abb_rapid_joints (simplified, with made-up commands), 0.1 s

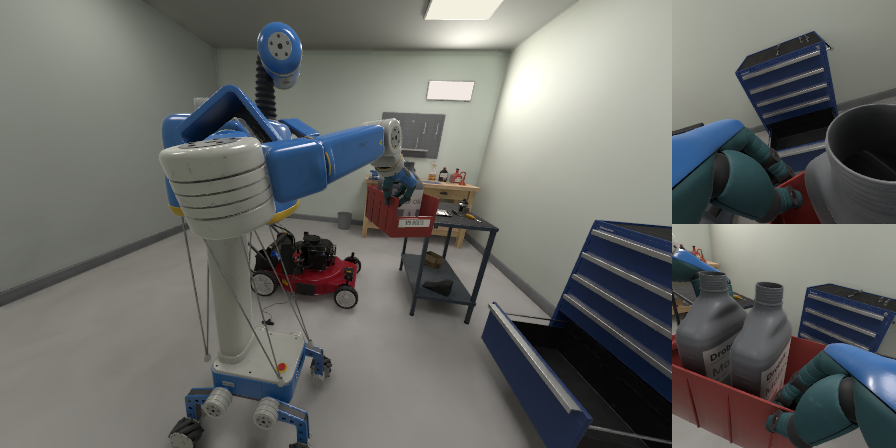R joints 43 74 -30 131 86 -55 54, 466 -96 1098, -19 51 -84, 94 35 0, 0, tips 15 41 123, 20 52 125, 3 52 125. L joints 68 64 -51 130 56 -88 104, 535 106 1098, 11 -32 -94, -94 -35 0, 0, tips 15 -41 124, 21 -52 126, 5 -53 125. Torso joints 635. Base. Camera 395 -738 1224, -12 94 -31, 99 14 6
T_ROB_R: MoveAbsJ [43.1,73.8,-30.5,130.7,85.8,-55.2,54.0], v10, fine, tool0;
T_ROB_R: g_MoveTo 0.0;
T_ROB_R: Set_thumb [14.7,40.8,123.5];
T_ROB_R: Set_index [20.3,51.9,125.0];
T_ROB_R: Set_middle [3.0,52.4,125.2];
T_ROB_L: MoveAbsJ [67.6,63.9,-50.8,129.7,55.8,-88.0,103.6], v10, fine, tool0;
T_ROB_L: g_MoveTo 0.0;
T_ROB_L: Set_thumb [15.3,-40.7,124.1];
T_ROB_L: Set_index [21.4,-51.8,125.7];
T_ROB_L: Set_middle [4.9,-52.5,125.4];
Set_torso [635.1];
Set_base [0.0,0.0,0.0];

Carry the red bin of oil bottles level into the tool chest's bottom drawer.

T_ROB_R: MoveAbsJ [43.1,74.3,-30.1,131.1,86.1,-55.2,54.3], v200, fine, tool0;
T_ROB_R: Set_thumb [22.4,75.9,103.5];
T_ROB_R: Set_index [19.3,30.1,113.6];
T_ROB_R: Set_middle [5.3,37.5,116.3];
T_ROB_L: MoveAbsJ [67.7,64.2,-50.3,130.3,56.3,-88.2,103.7], v200, fine, tool0;
T_ROB_L: Set_thumb [20.8,-75.7,105.0];
T_ROB_L: Set_index [18.2,-23.5,109.4];
T_ROB_L: Set_middle [4.8,-45.0,121.7];
Set_base [30.6,0.8,0.8];
